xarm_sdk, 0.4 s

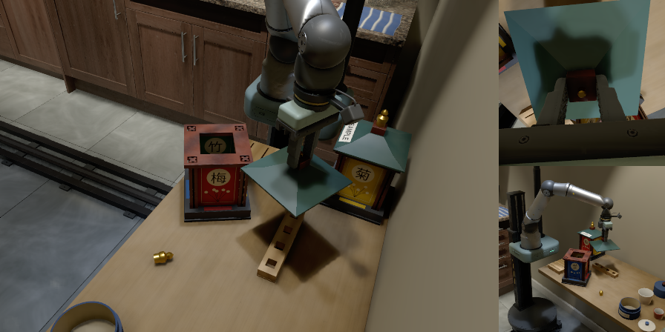R 562 211 239, 0 0 -100, 90 -44 0, 30. Camera 1120 321 686, -71 -27 -65, -41 91 8
arm.set_servo_cartesian([561.7, 211.4, 239.2, -179.9, -0.3, 63.8])
arm.set_gripper_position(228)

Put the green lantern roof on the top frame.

arm.set_servo_cartesian([549.6, 117.1, 253.2, -179.7, -0.2, 47.3])
arm.set_gripper_position(164)
